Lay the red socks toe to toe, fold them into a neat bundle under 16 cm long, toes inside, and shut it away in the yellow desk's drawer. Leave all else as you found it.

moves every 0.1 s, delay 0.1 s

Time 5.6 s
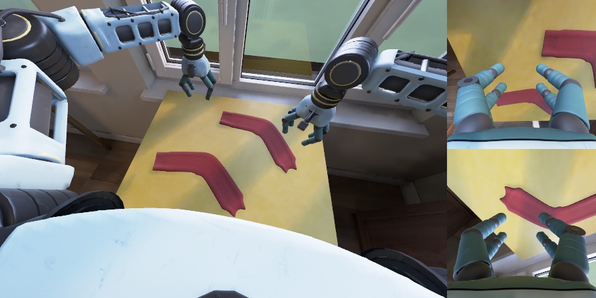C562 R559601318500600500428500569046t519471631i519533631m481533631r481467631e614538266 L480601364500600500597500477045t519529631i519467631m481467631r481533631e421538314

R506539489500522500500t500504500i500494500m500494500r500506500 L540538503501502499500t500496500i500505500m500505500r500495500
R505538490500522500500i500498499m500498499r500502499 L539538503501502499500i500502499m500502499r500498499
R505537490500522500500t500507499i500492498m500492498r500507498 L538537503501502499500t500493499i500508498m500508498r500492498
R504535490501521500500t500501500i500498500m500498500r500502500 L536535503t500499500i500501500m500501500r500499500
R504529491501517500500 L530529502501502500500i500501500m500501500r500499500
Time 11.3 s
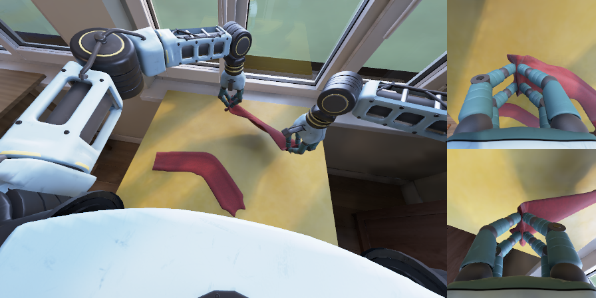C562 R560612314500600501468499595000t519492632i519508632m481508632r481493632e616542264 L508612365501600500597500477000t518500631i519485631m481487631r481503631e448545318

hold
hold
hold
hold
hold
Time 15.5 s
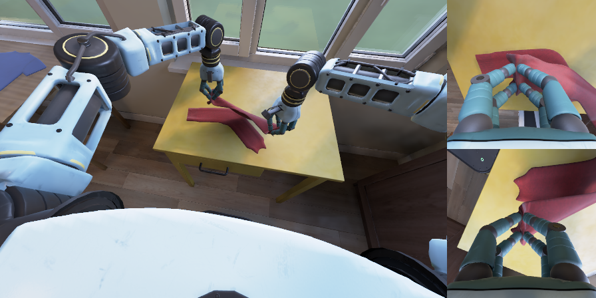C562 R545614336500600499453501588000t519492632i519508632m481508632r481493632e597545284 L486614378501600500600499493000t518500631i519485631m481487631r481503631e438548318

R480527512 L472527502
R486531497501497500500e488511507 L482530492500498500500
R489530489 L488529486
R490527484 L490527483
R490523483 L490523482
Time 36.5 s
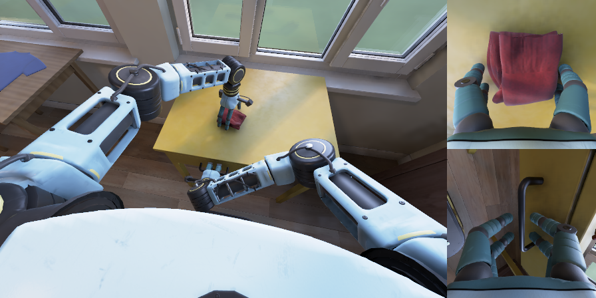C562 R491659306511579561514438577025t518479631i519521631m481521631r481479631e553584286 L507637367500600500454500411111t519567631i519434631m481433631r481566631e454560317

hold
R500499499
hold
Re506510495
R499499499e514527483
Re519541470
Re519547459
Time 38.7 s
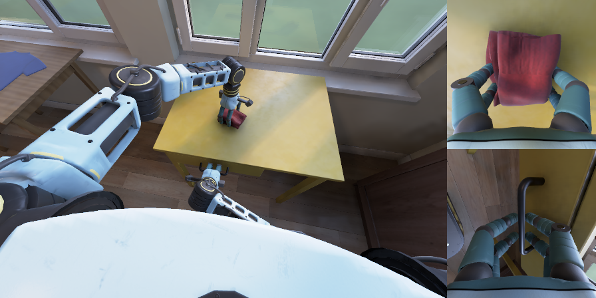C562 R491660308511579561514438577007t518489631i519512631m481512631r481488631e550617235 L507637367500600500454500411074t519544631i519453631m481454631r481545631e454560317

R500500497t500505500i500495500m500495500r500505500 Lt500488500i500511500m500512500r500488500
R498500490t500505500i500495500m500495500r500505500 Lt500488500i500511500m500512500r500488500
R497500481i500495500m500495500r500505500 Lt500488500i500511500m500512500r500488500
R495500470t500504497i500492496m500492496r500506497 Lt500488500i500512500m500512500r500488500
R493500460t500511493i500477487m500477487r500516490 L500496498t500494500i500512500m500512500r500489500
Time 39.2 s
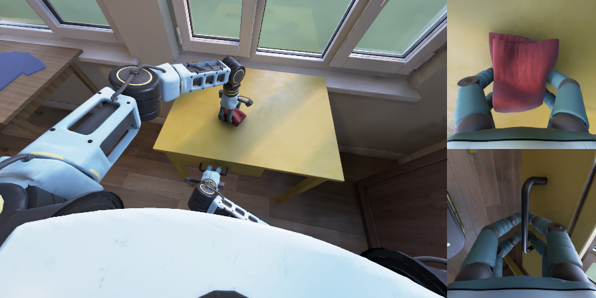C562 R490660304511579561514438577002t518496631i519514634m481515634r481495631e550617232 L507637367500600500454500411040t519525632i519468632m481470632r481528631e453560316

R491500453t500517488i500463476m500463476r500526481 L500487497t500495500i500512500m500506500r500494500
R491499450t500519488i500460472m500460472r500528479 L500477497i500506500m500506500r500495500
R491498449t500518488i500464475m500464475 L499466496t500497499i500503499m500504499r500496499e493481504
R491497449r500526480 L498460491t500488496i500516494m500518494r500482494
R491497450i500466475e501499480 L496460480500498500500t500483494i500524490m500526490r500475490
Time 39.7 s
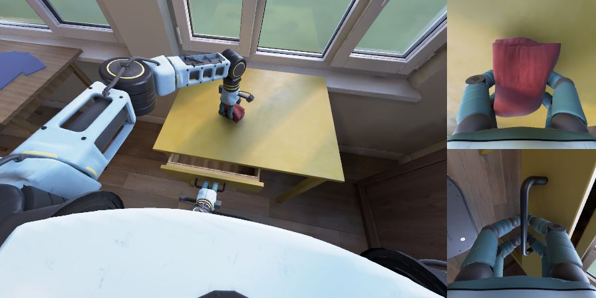C562 R487661287511579561514438577000t518499628i519508631m481508631r481499628e551617224 L507629366500600500454500411026t519520631i519477631m481478631r481522631e451557317

R491497450m500466475e501498481 L494466467500496500500t500488496i500519493m500519493r500481493
R491497450 L491478454500494500500t500494498i500509497m500510497r500490497
R491497450 L489488444500494500500t500497500i500505499m500505499r500494499
R491497451 L488496438499493500500t500499501i500502500m500503500r500497500e466491497
R492497455 L488499436499493500500t500500501i500501500m500502500r500498500e471491496
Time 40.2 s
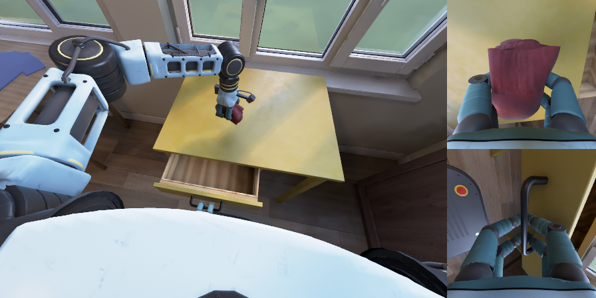C562 R484661269511579561514438577000t518499628i519508631m481508631r481499628e551616215 L504618351501600501459501409013t519514630i519484630m481485630r481514630e438548318

R494498462 L488500436499492500500i500501500m500502500r500498500
R495498471 L488501435499492501500i500501500m500502500r500499500
R497497480 L488501435499492500500t500499500i500501500m500501500
L488501436499493500500i500501500r500499500
L488501436499493500500i500501500e488498496
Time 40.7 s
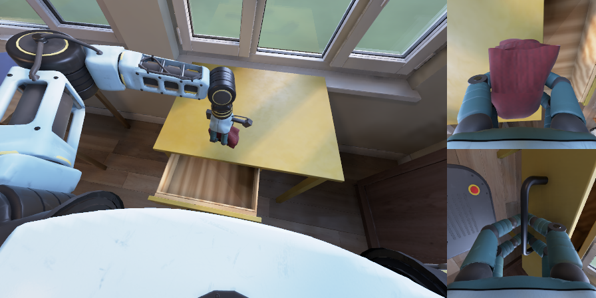C562 R482661258511579561514438577000t518499628i519508631m481508631r481499628e551615210 L499619325501600502470502405016t519515631i519482631m481483631r481516631e426545316

L489501437498493501500t500499500e493498498
L490501439498493501500i500501500m500501500e496499499
L491501446499493500500e499501499
L492501456499495500500e499500500
L494500468499496500500e501501500
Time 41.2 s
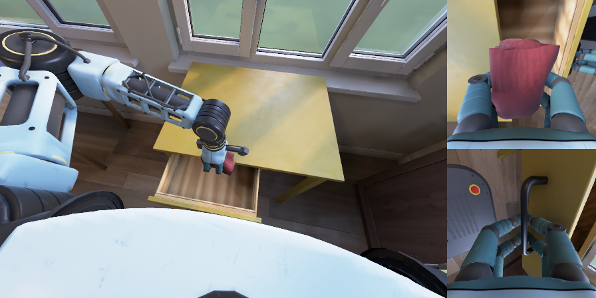C562 R482660258511579561514438577000t518499628i519508631m481508631r481499628e551614210 L494619300500600501480501402018t519515631i519481631m481482631r481517631e422544315

L497500481
hold
Lr500499500
L501499498
hold
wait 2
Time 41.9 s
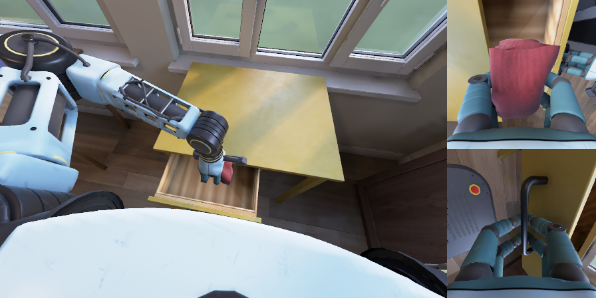C562 R482661258511579561514438577000t518499628i519508631m481508631r481499628e551615210 L493620294500600500482500402018t519515631i519481631m481482632r481517631e422544315

hold
L502500498
hold
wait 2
Rt500515491i500468478m500468478r500523483 L500510498
R500496494t500504498i500484492m500484492r500508496 L500523498
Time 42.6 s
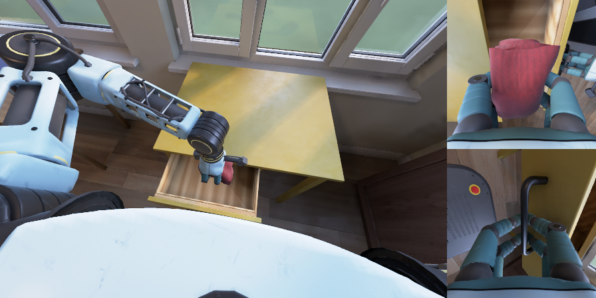C562 R482661258511579561514438577000t518499628i519508631m481508631r481499628e551615210 L493620294500600500482500402018t519515631i519481631m481482632r481517631e423545315

R499495494t500493503i500502500m500502500r500493503 L500538498
R499495494t500481503i500513500m500513500r500481503 L501548499
R499494494t500481502i500515499m500515499r500478502 L501554499
R500496496i500513498m500513498r500485501 L500556499e512530500
Rt500495500i500506499m500506499 L500557500e512530499
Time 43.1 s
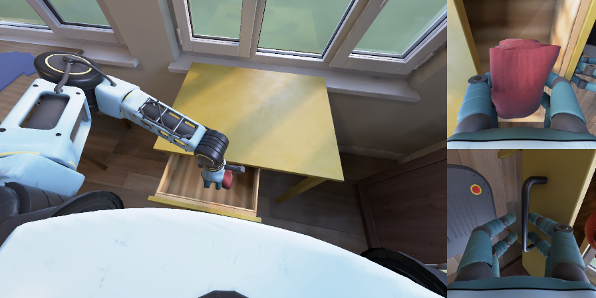C562 R482659257511579561514438577021t518482631i519519631m481520631r481482631e550615210 L493638295500600500482500402017t519515631i519481631m481482632r481517631e425554317

Ri500501500m500501500r500499500 L500555500e512529498
Ri500498500m500498500 L500549499e511526497
R500499499 L499541499
Rm500498500 L500532499
L500524499
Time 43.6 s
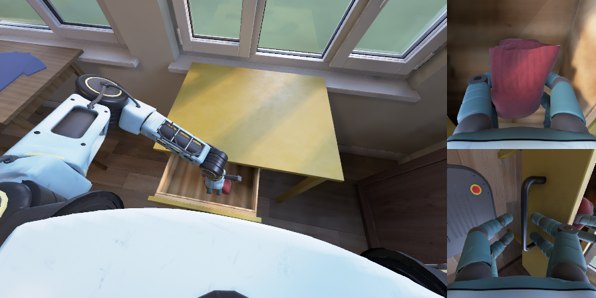C562 R482659257511579561514438577027t518479631i519522631m481522631r481479631e551615210 L493660295500600500482500402017t519515631i519481631m481482632r481517631e430565316

L500514499
hold
L500503499
hold
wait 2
L500502499
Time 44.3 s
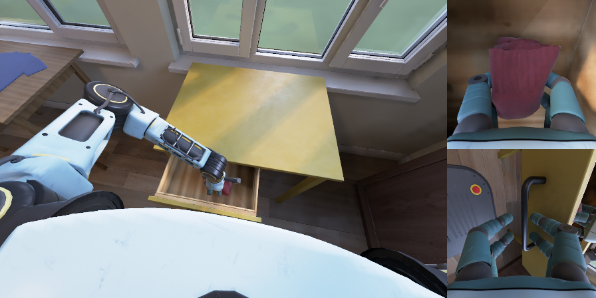C562 R482659257511579561514438577026t518479631i519522631m481521631r481479631e551615210 L493664295500600500482501402017t519515631i519482631m481483631r481517631e431569315

L500500499t500504501i500497501m500497501r500503501
L500498499t500519502i500482502m500482502r500518502
Lt500535501i500468501m500467501r500533501
L501497500t500535499i500466500m500465500r500534499
L501490500t500530496i500470496m500469496r500525497
L501480499t500514497i500480496m500477495
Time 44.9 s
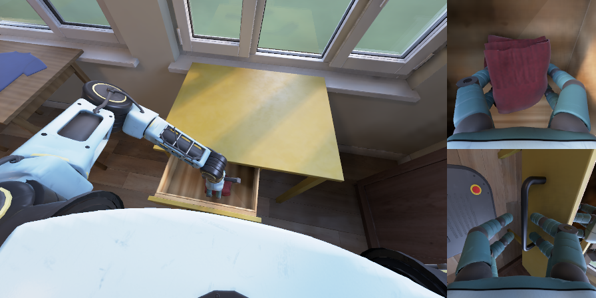C562 R482659257511579561514438577026t518479631i519522631m481521631r481479631e550615210 L493663295500600500482500402087t519553632i519449632m481450632r481550632e431568315

L500467499t500503499i500494498m500493498e494480504
L500458499i500501501m500501501r500502500
L500453499t500497501i500504501
L500451499m500504501
L500451499
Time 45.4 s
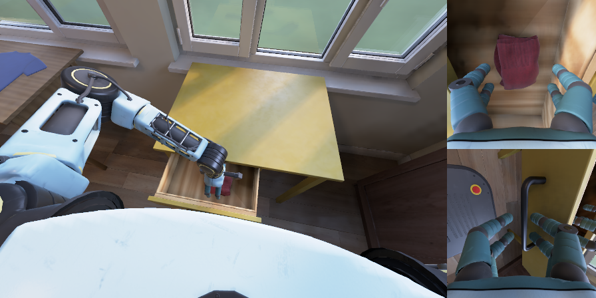C562 R482659257511579561514438577026t518479631i519522631m481521631r481479631e550615210 L493648294501600500482500402095t519556631i519444631m481443631r481555631e428561316

L500453499e492472501
L500460499
L500469499
L501481500
hold
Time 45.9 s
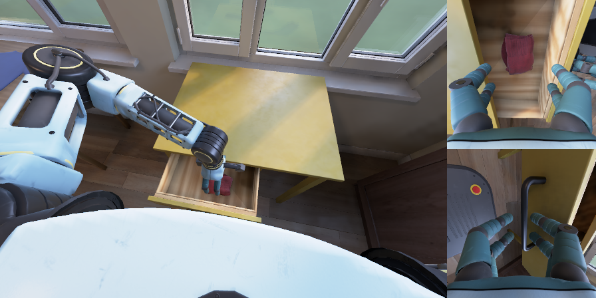C562 R482659257511579561514438577026t518479631i519522631m481521631r481479631e550615210 L493631294501600500482500402094t519555631i519445631m481445631r481555631e424550317

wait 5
L500500499
hold
hold
L496492504
R501500501 L492483509
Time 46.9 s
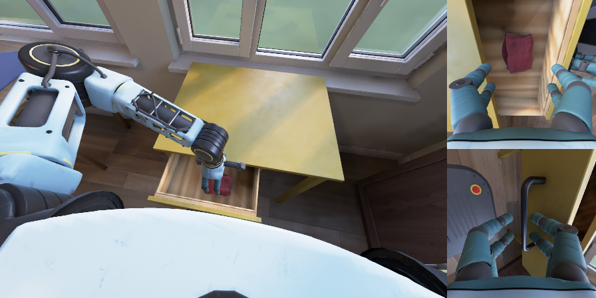C562 R482659257511579561514438577026t518479631i519522631m481521631r481479631e550615210 L493629295500600500482500402094t519555631i519445631m481445631r481555631e424549316

R502500508 L485472516
R504500518 L478465521
R506499530 L470466526
R507499540e502504520 L462471529
R509500552i500505502m500505502e502505526 L455478531
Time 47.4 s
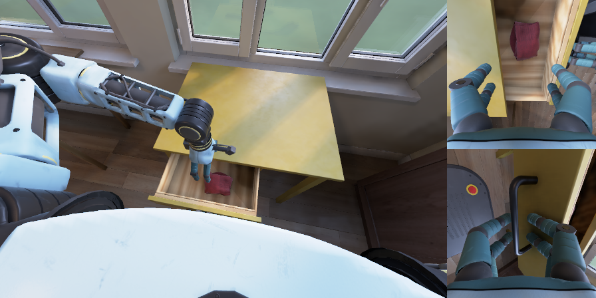C562 R483658263511579561514438578020t518479631i519515629m481515629r481479631e551615212 L484617303501600500482500402094t519555631i519445631m481445631r481555631e413544312

R511500558i500508503m500508503e501504528 L452485533
R511500560i500510504m500510504e500504528 L450489534
R511500560i500511504m500512504e499503528 L449490533
R511500559i500512504m500513504e498502529 L450490532
R510500557i500513504m500514504 L454491530
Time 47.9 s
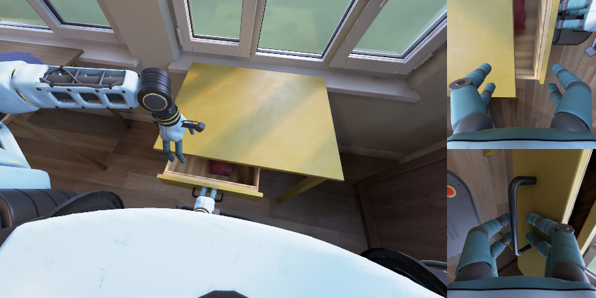C562 R487658285511579561514438577020t518479631i519515629m481515629r481479631e552617222 L464611317501600500482500402094t519555631i519445631m481445631r481555631e393543297

R510499553i500514503m500515503 L463493525
R509499547i500515503m500516503 L472495519
R508499540i500516503m500517503 L484497511
R506499534i500517503m500517503
R505498529i500517503m500517503
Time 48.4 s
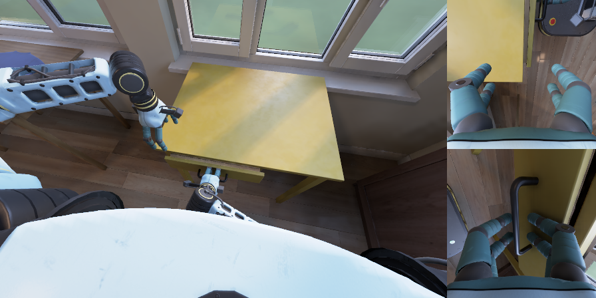C562 R491659305511579560514439578022t518479631i519517630m481517630r481479631e550617233 L450608325501600500482500402094t519555631i519445631m481445631r481555631e385544287

R504498524i500517503m500518503
R503498517i500517503m500518503
Ri500518503m500519503
R501498501i500518503
R499497494m500519503
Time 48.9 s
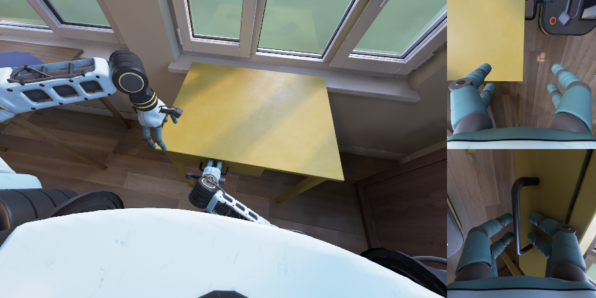C562 R491659310511579560514439578024t518479631i519519631m481519631r481479631e550616236 L450608325500600500482500402094t519555631i519445631m481445631r481555631e385544287

R498490487i500518502
R497482480
R496475474e502501490
R496472469i500496499m500497499
R495472466i500488498m500488498
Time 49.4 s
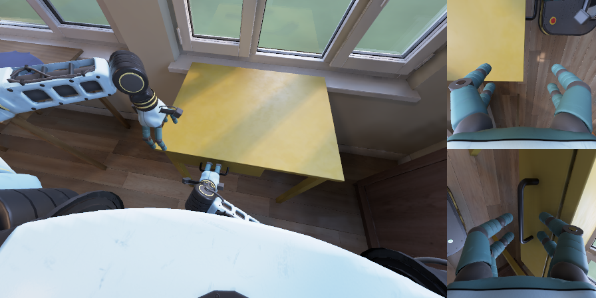C562 R490653302511579561514438577040t518479631i519536633m481536634r481479631e550617232 L450609325500600500482500402094t519555631i519445631m481445631r481555631e385544286

R494474465i500486498m500486498
R495479468m500489498
R496484474
R498491484
R499496492
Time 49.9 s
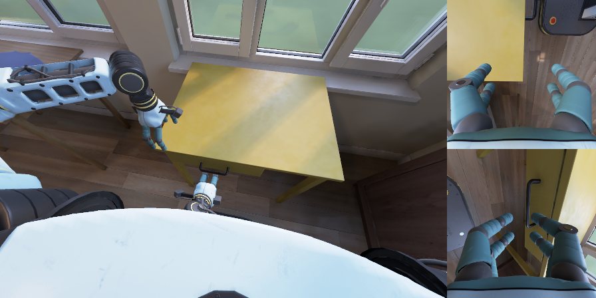C562 R488643289511579561514438577027t518479631i519522631m481522631r481479631e550617225 L450608325500600500482500402094t519555631i519445631m481445631r481555631e385544287

Ri500499500
hold
hold
hold
hold
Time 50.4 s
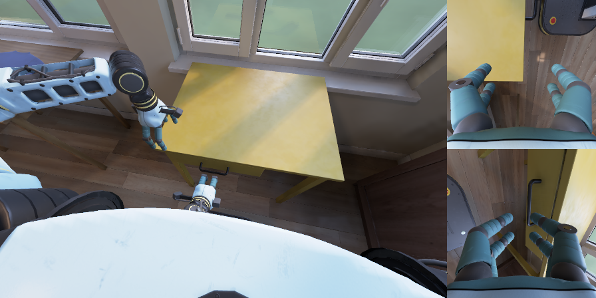C562 R487643289511579561514438577026t518479631i519521631m481521631r481479631e550617225 L450608325500600500482500402094t519555631i519445631m481445631r481555631e385544287

hold
hold
hold
hold
hold
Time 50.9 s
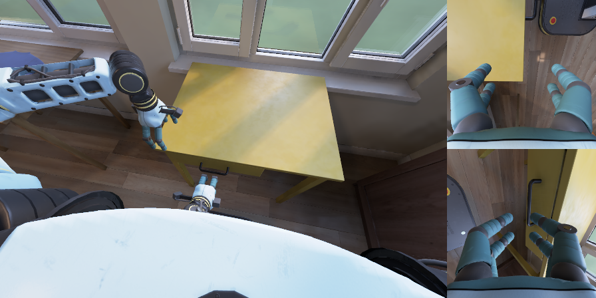C562 R487643289511579561514438577026t518479631i519521631m481521631r481479631e550617225 L450608325500600500482500402094t519555631i519445631m481445631r481555631e385544287

done
